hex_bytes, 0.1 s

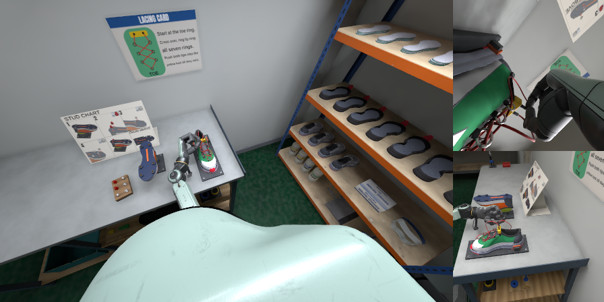R -156 654 576, 74 -14 66, -68 -10 73, 0, tips 19 50 129, 26 63 131, 8 53 78, -13 50 70. Base. Camera 822, 0 81 59, 100 0 0

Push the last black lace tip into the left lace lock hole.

800800800800800800EB57F57BC7FD8028368098007F881E801801821800800800
